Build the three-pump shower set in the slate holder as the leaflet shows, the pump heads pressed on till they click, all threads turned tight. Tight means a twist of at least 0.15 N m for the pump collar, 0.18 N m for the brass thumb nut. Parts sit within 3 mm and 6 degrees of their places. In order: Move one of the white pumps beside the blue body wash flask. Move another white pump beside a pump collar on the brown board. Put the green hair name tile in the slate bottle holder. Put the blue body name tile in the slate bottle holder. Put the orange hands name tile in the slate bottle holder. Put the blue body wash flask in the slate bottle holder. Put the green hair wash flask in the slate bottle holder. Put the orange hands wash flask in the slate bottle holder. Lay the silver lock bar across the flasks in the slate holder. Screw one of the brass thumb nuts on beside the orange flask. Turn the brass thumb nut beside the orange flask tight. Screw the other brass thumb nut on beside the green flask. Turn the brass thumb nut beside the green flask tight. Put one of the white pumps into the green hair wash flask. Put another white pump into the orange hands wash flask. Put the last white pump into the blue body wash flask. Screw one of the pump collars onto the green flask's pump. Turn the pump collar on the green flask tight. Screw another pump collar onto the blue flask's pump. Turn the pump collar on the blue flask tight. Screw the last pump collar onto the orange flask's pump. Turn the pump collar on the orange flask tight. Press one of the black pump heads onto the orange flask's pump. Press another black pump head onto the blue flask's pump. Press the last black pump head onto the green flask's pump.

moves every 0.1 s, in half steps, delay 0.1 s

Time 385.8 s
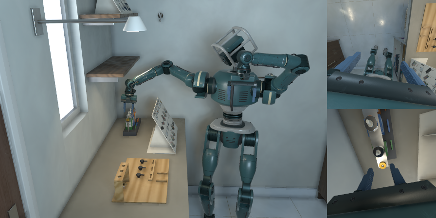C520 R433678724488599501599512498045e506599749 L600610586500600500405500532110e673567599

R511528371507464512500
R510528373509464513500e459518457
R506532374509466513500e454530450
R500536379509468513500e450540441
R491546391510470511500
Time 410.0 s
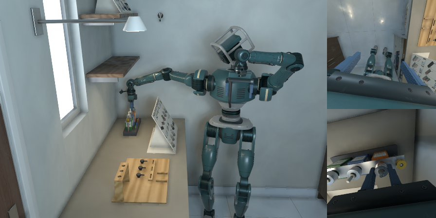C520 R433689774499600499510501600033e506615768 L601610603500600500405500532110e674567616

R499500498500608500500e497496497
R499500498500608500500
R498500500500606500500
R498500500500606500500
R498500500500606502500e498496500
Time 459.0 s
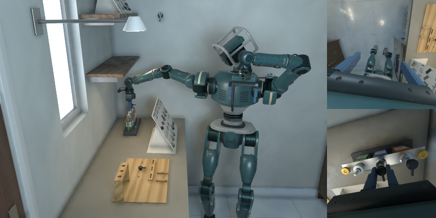C520 R433682755499600499504501600024e504607748 L602610585500600500405500532110e674567599

hold
R500522502500500498500
R500516502
R500508502e501506502
R500500500
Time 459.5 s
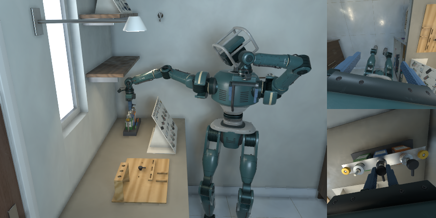C520 R433682755499600498505502600024e505607748 L602610585500600500405500532110e674567598

R500494500
hold
R500492502
hold
hold
R500496502500500500513
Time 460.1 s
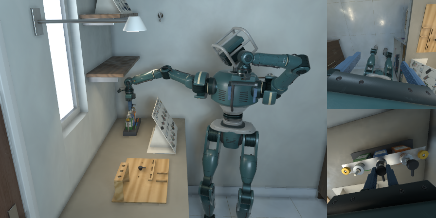C520 R433682755500600498504502600024e505607749 L601610585500600500405500532110e674567599

R500498502
R500500500
R500502498502500500511
R500494500
R500482500500500500500
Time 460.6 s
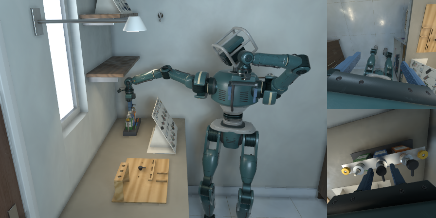C520 R433682755499600498504502600045e505607749 L601610585500600500405500532110e674567599

R500468490
R501458478
R510464451
R521478425
R536498406e522474512
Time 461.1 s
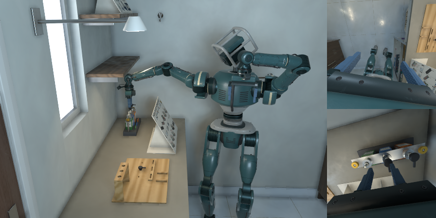C520 R434673748499600498504502600045e507602749 L601610585500600500405500532110e674567599

R548514398
R555524394
R555530392
R550536391
R541542391e474504479
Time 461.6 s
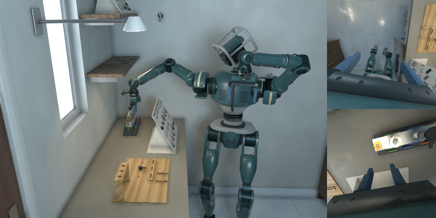C520 R447678720500600499505501600045e511595750 L601610585500600500405500532110e674567599

R531548390e462516470
R525550391500502500500e454522462
R522550394
R518548401
R514536427
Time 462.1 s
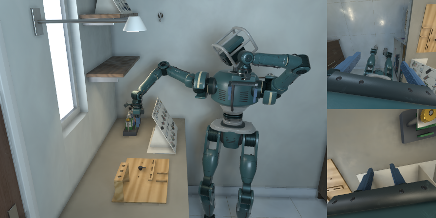C520 R455691691500600499505501600045e500599741 L601610585500600500405500532110e674567599

R510522451
R506510477
R502504492
hold
hold
B504501500
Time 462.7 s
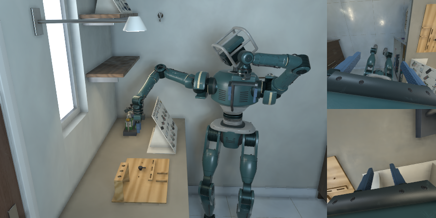C520 R457695682500600499505501600045e494603735 L601610585500600500405500532110e674567599

B514504500
B528508500
B541512500
B551515499
B556516499
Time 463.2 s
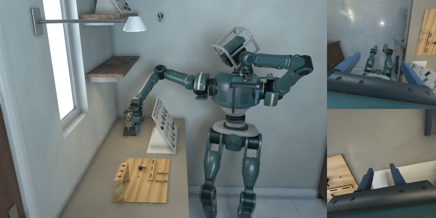C520 R456695671500600499505501600045e494602724 L601610575500600500405500532110e673567588

B557516500
B553514500
B544512500
B532509499
B518505500
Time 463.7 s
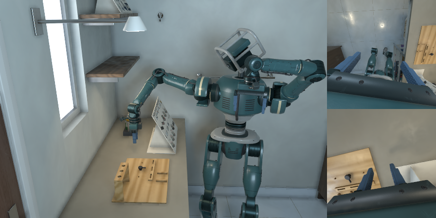C520 R455695641500600499506501600045e493603694 L599610544500600500405500532110e672567558

hold
hold
hold
hold
hold
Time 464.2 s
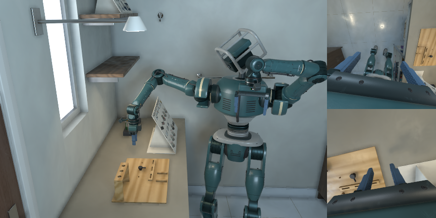C520 R455695637500600499506501600045e493602690 L599610540500600500405500532110e672567553

hold
hold
R505504487
R510510467
R519520441
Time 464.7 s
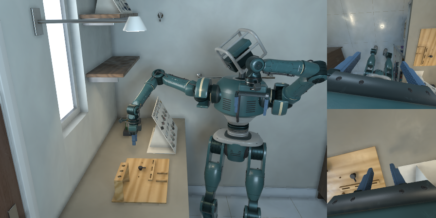C520 R455695636500600499506501600045e492603689 L599610540500600500405500532110e672567553

R526528420
R530532404
R531532398
R530532402
R528530410
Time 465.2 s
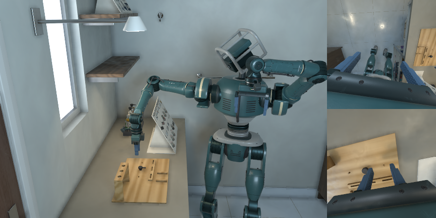C520 R462702614500600499506501600045e484612677 L599610540500600500405500532110e672567553

R521522433
R512512458
R507504481
hold
hold
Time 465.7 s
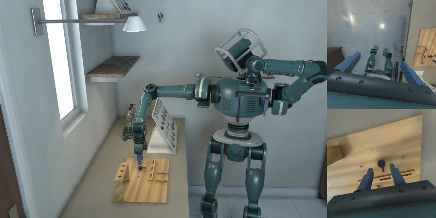C520 R466707599500600500506500600045e481621666 L599610540500600500405500532110e672567553

hold
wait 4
R500508502
R500518502
R500530500
R500538500500500502500
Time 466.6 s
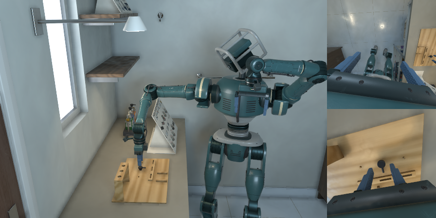C520 R467709599500600499505501600045e481621665 L599610540500600500405500532110e672567553

R500540500
R500534500
R500524502
R500514500500500500460
R500506500500498500460
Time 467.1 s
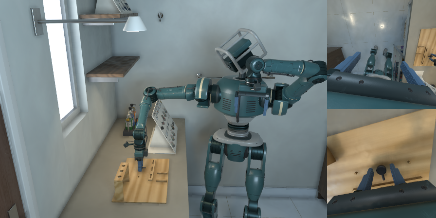C520 R466718599499600499506501600045e480624662 L599610540500600500405500532110e672567553

R500500500500498500460
R500498500500500500465
R500500500
R500500500
hold
R500492500
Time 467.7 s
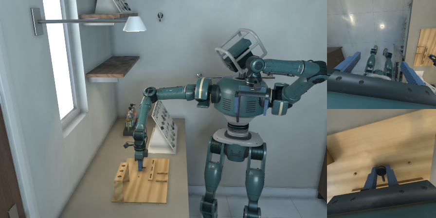C520 R466719599500600499505501600024e480625662 L599610540500600500405500532110e672567553

R500484500
R499470506
R496462516
R490458543
R485458570
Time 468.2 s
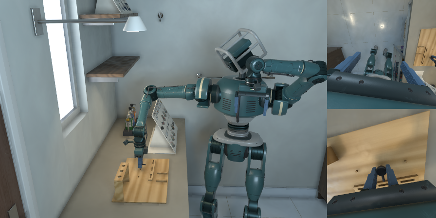C520 R466713601499600499505501600024e481622665 L599610540500600500405500532110e672567553

R478460598
R474464615e534438578
R472466623e541442576
R472464623e546446571
R473464625
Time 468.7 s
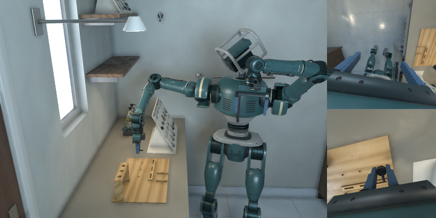C520 R460703627499600499505501600024e488607684 L599610540500600500405500532110e672567553

R472464625
R472464623502498500500
R472464623e550474547
R472464623e549486545
R472464623500500498500e544494540
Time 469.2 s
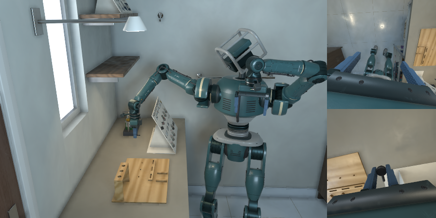C520 R453693660499600499504501600024e502595699 L599610540500600500405500532110e672567553

R472464623e537500534
R472464623e532504528
R473466617e525508523
R475468609
R480476582
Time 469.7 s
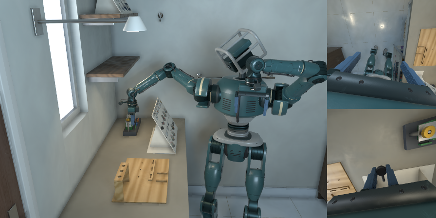C520 R445684693499600498504502600024e512595707 L599610540500600500405500532110e672567553

R487486554
R494494525
R498498508
hold
hold
B498500500
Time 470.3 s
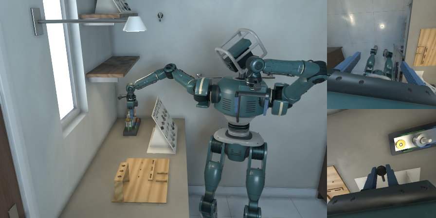C520 R442680706499600499504501600024e512597709 L599610540500600500405500532110e672567553

B490497500
B476493500
B462489501
B454487501
B455487501
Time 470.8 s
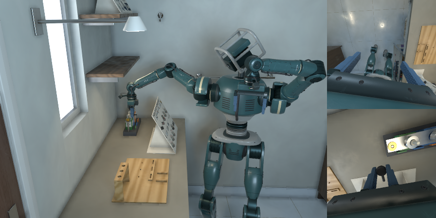C520 R443680715499600499504501600024e513597718 L599610549500600500405500532110e672567563

B464490500
B480494500
hold
hold
hold
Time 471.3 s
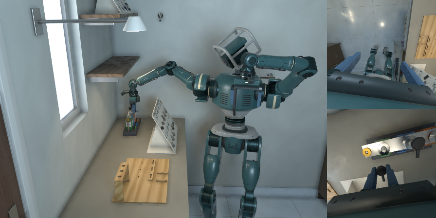C520 R443680732499600499504501600024e513597734 L600609566500600500405500532110e673567579

hold
hold
hold
hold
hold
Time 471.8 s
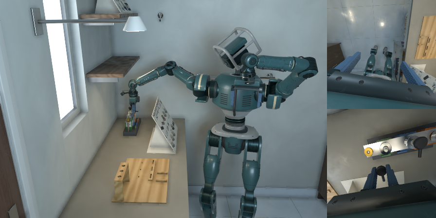C520 R443680731499600499504501600024e513597734 L600610565500600500405500532110e673567578

hold
R490496506
R479490511
R462488520
R453488523
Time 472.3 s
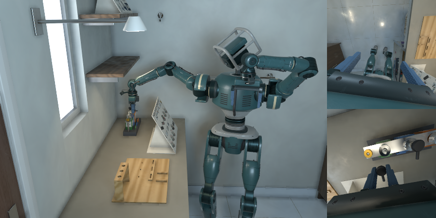C520 R441679732499600499504501600024e512598733 L600610565500600500405500532110e673567579

R459492523
R471496516
R485498509
hold
hold
